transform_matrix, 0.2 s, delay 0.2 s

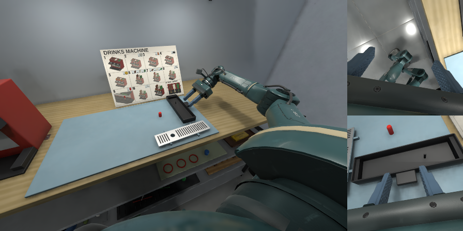R 510 -417 44, 17 78 -60, 98 -21 0, 53. L 339 400 193, 0 -1 -100, 64 -76 1, 110. Base. Head -34 38. Camera 101 -48 372, 65 -44 -62, -56 -83 0
right matrix: 0.125 0.978 0.166 0.510 0.587 -0.207 0.783 -0.417 0.800 0.000 -0.600 0.044; gripper: 0.053
left matrix: 0.764 0.645 0.002 0.339 0.645 -0.764 -0.009 0.400 -0.004 0.008 -1.000 0.193; gripper: 0.110
base: 0.000 0.000 0.000
head: -0.593 0.663

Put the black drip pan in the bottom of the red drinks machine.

right matrix: 0.124 0.978 0.165 0.510 0.588 -0.207 0.782 -0.417 0.799 0.000 -0.601 0.028
left matrix: 0.764 0.645 0.002 0.340 0.645 -0.764 -0.009 0.400 -0.004 0.008 -1.000 0.193
head: -0.591 0.662
